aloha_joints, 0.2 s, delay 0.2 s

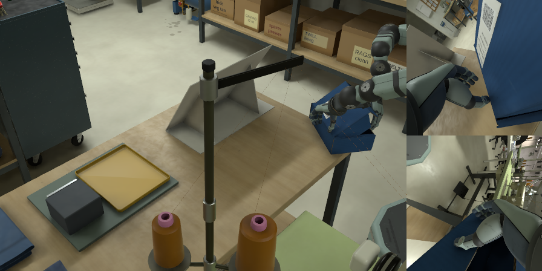R joints 70 36 105 115 57 12 -152, 437 -5 858, 55 14 -83, -44 89 -15, 67, tips 15 -2 104, 18 78 105, 3 79 105, -9 79 102. L joints 119 17 29 81 1 -23 -64, 597 92 901, 1 1 -100, -54 84 0, 41, tips 15 -12 105, 18 -66 105, 3 -66 105, -10 -66 102. Torso joints 696. Base. Camera 864 1352 1808, 10 -78 -61, -99 -12 -1
[2.071, 0.304, 0.504, 1.410, 0.020, -0.399, -1.118, 0.51, 0.015, -0.012, 0.105, 0.018, -0.066, 0.105, 0.003, -0.066, 0.105, -0.010, -0.066, 0.102, 1.216, 0.627, 1.840, 2.003, 1.000, 0.206, -2.654, 0.84, 0.015, -0.002, 0.104, 0.018, 0.078, 0.105, 0.003, 0.079, 0.105, -0.009, 0.079, 0.102, 0.696, 0.000, 0.000, 0.000]

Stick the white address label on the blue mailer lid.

[1.974, 0.278, 0.508, 1.190, -0.009, -0.525, -1.129, 0.47, 0.018, -0.015, 0.105, 0.018, -0.066, 0.105, 0.003, -0.066, 0.105, -0.010, -0.066, 0.102, 1.237, 0.538, 1.848, 1.815, 1.002, 0.156, -2.738, 0.81, 0.009, 0.001, 0.104, 0.018, 0.078, 0.105, 0.003, 0.079, 0.105, -0.011, 0.079, 0.102, 0.695, 0.000, 0.000, 0.000]
